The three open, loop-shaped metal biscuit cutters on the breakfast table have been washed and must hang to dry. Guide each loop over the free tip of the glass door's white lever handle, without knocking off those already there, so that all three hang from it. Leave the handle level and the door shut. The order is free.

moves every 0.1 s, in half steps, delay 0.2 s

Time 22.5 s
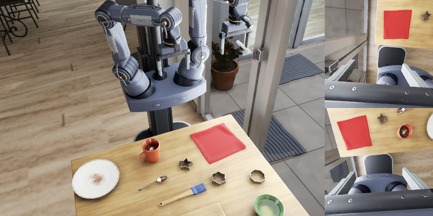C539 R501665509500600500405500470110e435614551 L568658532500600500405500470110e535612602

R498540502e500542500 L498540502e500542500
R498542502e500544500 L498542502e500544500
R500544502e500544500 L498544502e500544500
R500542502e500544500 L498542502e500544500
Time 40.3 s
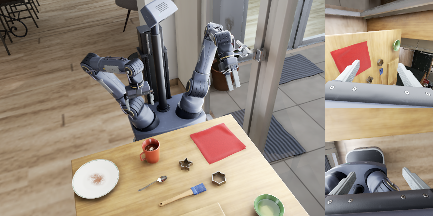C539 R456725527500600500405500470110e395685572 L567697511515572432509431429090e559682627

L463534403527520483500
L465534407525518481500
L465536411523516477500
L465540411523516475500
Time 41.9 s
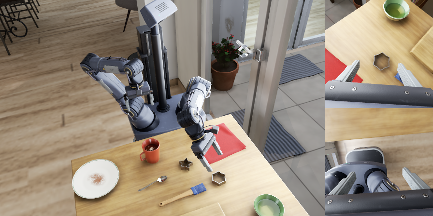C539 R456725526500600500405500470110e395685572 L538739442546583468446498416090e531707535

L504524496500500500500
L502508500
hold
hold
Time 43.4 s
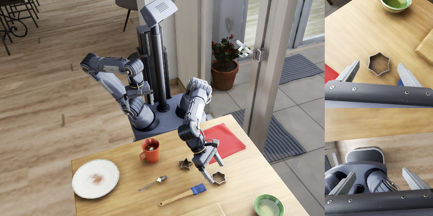C539 R456725527500600500405500470110e395685572 L540751438548582468445500417090e531712532

L512526494
hold
L504502500
hold
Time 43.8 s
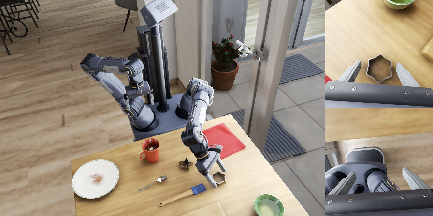C539 R456725527500600500405500470110e395685572 L543757436548582469445500417076e533713531

L500500502500500500478
hold
hold
hold
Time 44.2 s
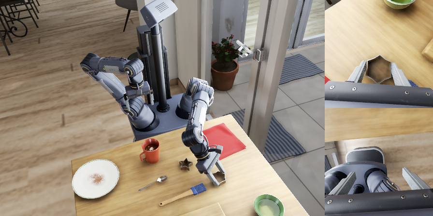C539 R456725527500600500405500470110e395685572 L543757436548582469445500417056e533713531

hold
L502498502500500500493
L502498502500500500504
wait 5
L500482506498500502500
L502462514498498504500
L505438538498492512500
L508428560499486520500
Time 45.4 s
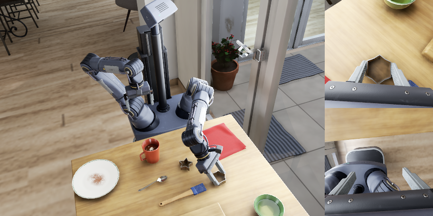C539 R456725527500600500405500470110e395685572 L543756437548582469445500417056e534713531

L511424582497482528500
L513436592497480530500
L514440603495478532500
L512448604493478532500
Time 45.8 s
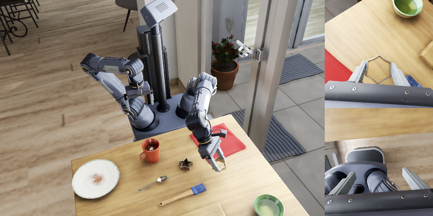C539 R456725527500600500405500470110e395685572 L544743447540587471452492413056e540702540

R500498502 L514452607491478532500e564442604
L514454607491478530500
L516456607487480528500
L516458605485480528500
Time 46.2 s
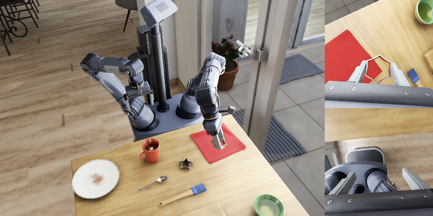C539 R456725527500600500405500470110e395685572 L547732468524592470469478407056e552687560

L518458607483480525500
L518460605481480523500
L518462605477480519500
L522464605477478517500
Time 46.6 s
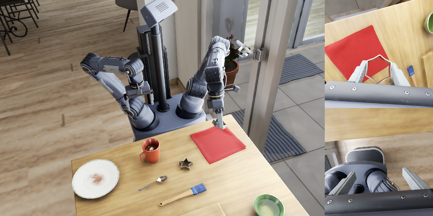C539 R456725527500600500405500470110e395685572 L550724489511592463488464407056e560680586

L522464607477476515500
L524464607478474513500
L526466607478470509500
L528470607482468505500
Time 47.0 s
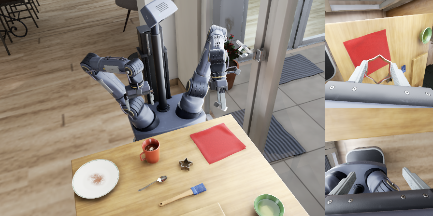C539 R456725527500600500405500470110e395685572 L555716510507586450507449414056e561679616

L528472609488464502500
L526474607494462498500
L524474609498460496500
L524474609500460494500
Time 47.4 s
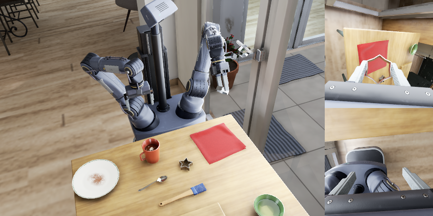C539 R456725527500600500405500470110e395685572 L560710532515579441528439426056e556687642

L522474613500462494500
L520472613498464494500
L518470613494466494500
L516470613490466494500e452552554
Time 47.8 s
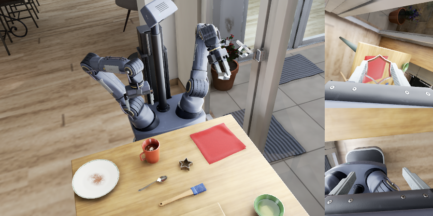C539 R456725527500600500405500470110e395685572 L565705555534577446545436438056e547695657

L514468615484470493500e456562557
L514468611480474493500e460566553
L516468603474476495500e462570549
L519470599468478495500e468574545
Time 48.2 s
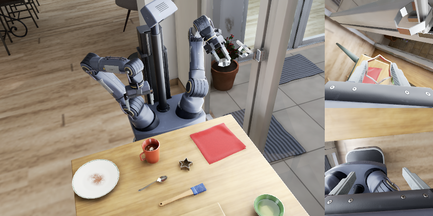C539 R456725527500600500405500470110e395685572 L568699579549571450555430455056e537706669

L519472591466482495500e475576541
L523472585464484493500e481574535
L527474575464486495500e489568528
L534478567464488495500
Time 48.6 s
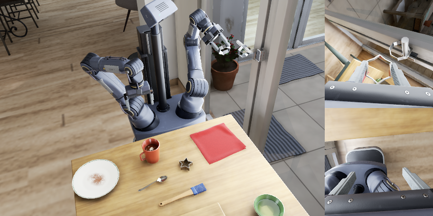C539 R456725527500600500405500470110e395685572 L571693599560558444557421479056e530721678

L544484556464490495500
L553488544468490495500
L555494524478494497500
L546500506488496500500e522516505
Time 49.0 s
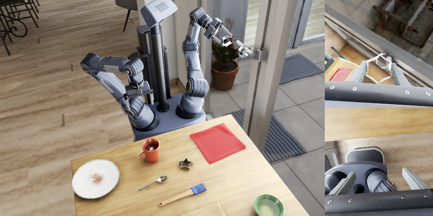C539 R456725527500600500405500470110e395685572 L578688613566540437555417505056e529735683

L526502497496498500500
L510500498
hold
L500500498
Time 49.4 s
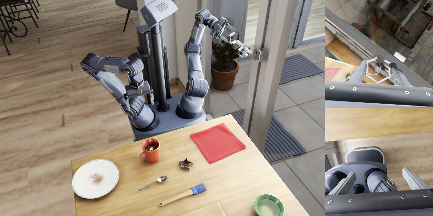C539 R456725527500600500405500470110e395685572 L587688616569532435554417516056e532740685

L500500496
L505500484
L509498470
L511498458
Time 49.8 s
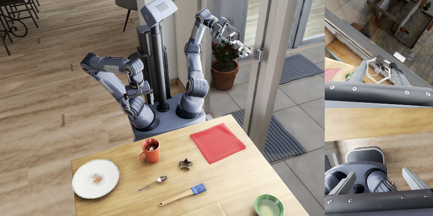C539 R456725527500600500405500470110e395685572 L588688616569532435554417516056e532739685

L514500454
L514502450
L514506448e514480494
L516512447e516482495
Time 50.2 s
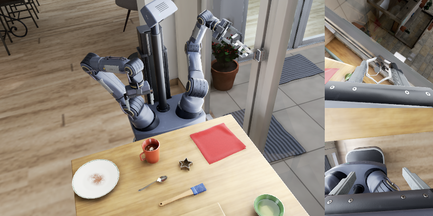C539 R456725527500600500405500470110e395685572 L590688609569532435554417516056e533736684

L516518449e512488496
L514520456
L507516470500500500534
L503508484
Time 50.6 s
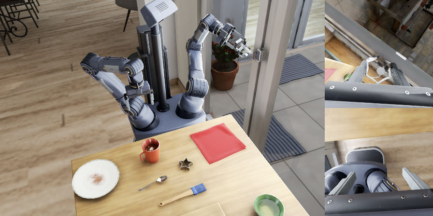C539 R456725527500600500405500470110e395685572 L593690598569532435554417516056e535732683

L500502494
hold
hold
hold
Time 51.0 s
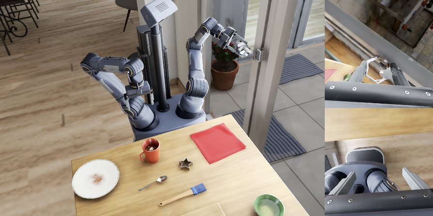C539 R456725527500600500405500470110e395685572 L594693595569532435554417516056e535731682

hold
hold
hold
hold
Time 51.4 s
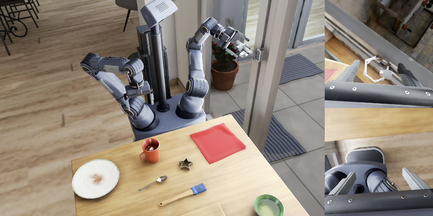C539 R456725527500600500405500470110e395685572 L594693595569532435554417516090e535731682

hold
L500500498
L500502496
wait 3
L486490494502500498500
L468478489504502496500
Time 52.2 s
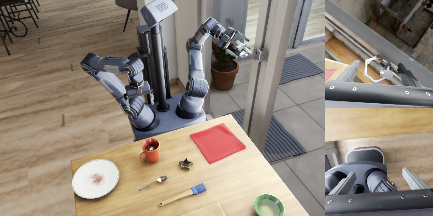C539 R456725527500600500405500470110e395685572 L594693594569532435554417516090e535731682

L451466478514504490500
L443460470523504485500e495450480
L445464458529506481500
L456472450531510479500
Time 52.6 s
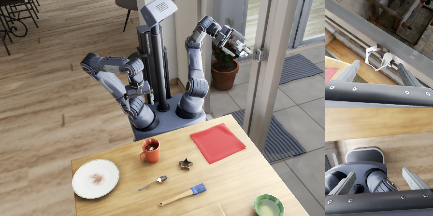C539 R456725527500600500405500470110e395685572 L587688591570533436550414510090e534727681

L464480437533514479500
L467484423531516479500
L467488405529520481500e530432453
L468492393527524483500e538432445
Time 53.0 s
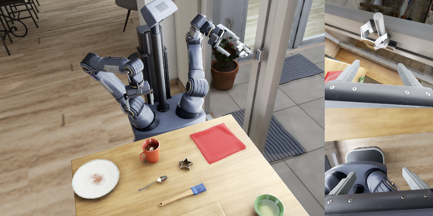C539 R456725527500600500405500470110e395685572 L578683580570537439537408487090e534715675

L472498387524528487500e544436441
L474504389522532489500
L475508401518534491500
L475512409516536493500
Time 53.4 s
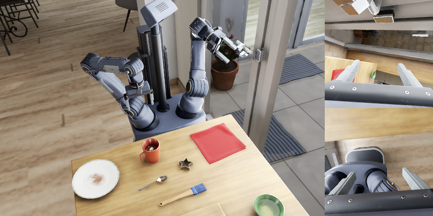C539 R456725527500600500405500470110e395685572 L572681558564541435522409464090e541701664

L477516419514536492500
L477520425514538494500
L474526431514538494500
L472528433514538494500
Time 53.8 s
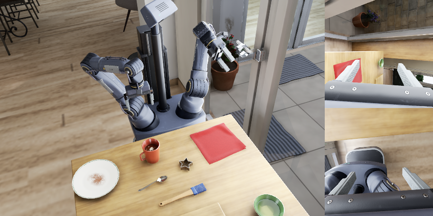C539 R456725527500600500405500470110e395685572 L567684540549546426506414450090e549693653

L468532435512536492500
L464534433514536492500
L460540429514536490500
L457542426514536490500
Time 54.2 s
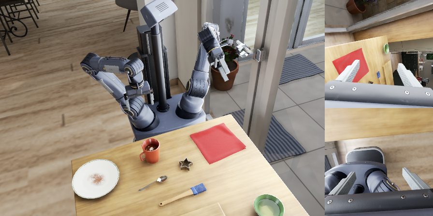C539 R456725527500600500405500470110e395685572 L561691526530552420488419442090e556689645

L451548422514536488500
L449548420514534488500
L445552416516532487500
L443552418517530483500
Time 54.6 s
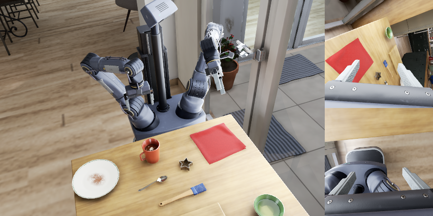C539 R456725527500600500405500470110e395685572 L551700510514560421467428439090e560684633

L437554418519530481500
L437552420519528479500
L437550422519526477500
L438548430517524475500
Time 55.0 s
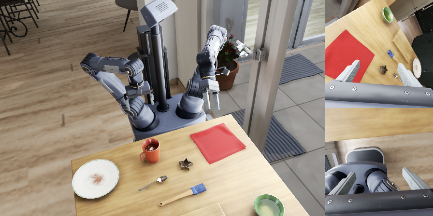C539 R456725527500600500405500470110e395685572 L540711493506569427446441440090e561679613

L438546436517522473500
L434544438517522471500
L436542442517520471500
L436544446515518469500
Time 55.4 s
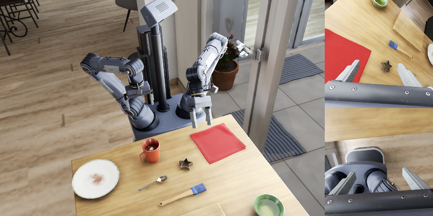C539 R456725527500600500405500470110e395685572 L527721478508577436427461444090e558679589

L436552448515516469500
L440558452515516470500
L454572454513514474500
L467582461511510478500
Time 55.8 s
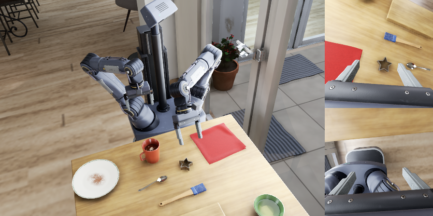C539 R456725527500600500405500470110e395685572 L513731467518581444414485451090e547683567

L485570473506506486500
L494550486
L502524494
L502508500
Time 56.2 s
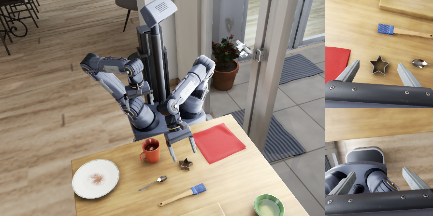C539 R456725527500600500405500470110e395685572 L507746459525582449410501457090e537689554

hold
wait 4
L502498504
hold
hold
